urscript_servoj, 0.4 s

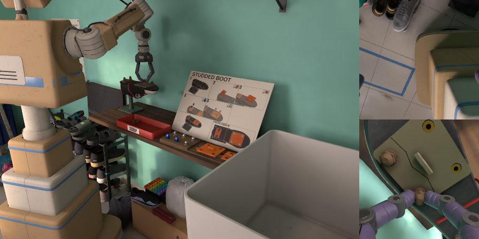R joints 119 22 -131 73 -68 33 23, 485 -298 941, 0 0 -100, -43 90 0, 8, tips 0 -12 146, 0 12 146. L joints 3 16 -35 120 34 -115 94, 272 218 727, 0 0 -100, 0 -100 0, 126, tips 0 75 146, 0 -74 147. Torso joints 460. Base. Camera -911 -860 1269, 91 24 -35, 26 -97 0
servoj([2.0815, 0.3795, -2.2895, 1.2751, -1.1850, 0.5709, 0.4073]) # right
rq_move(240) # right
set_thumb([0.000, -0.012, 0.146]) # right
set_index([0.000, 0.012, 0.146]) # right
servoj([0.0445, 0.2824, -0.6066, 2.0944, 0.5912, -2.0073, 1.6478]) # left
rq_move(0) # left
set_thumb([0.000, 0.075, 0.146]) # left
set_index([0.000, -0.074, 0.147]) # left
set_torso([0.460])
set_base([0.000, 0.000, 0.0000])

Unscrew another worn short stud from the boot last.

servoj([2.0835, 0.3692, -2.3039, 1.2668, -1.1782, 0.5849, -0.5486]) # right
rq_move(255) # right
set_thumb([0.000, 0.007, 0.136]) # right
set_index([0.000, -0.014, 0.132]) # right
servoj([0.0437, 0.2823, -0.6062, 2.0935, 0.5916, -2.0055, 1.6466]) # left
set_base([0.000, 0.000, 0.0001])
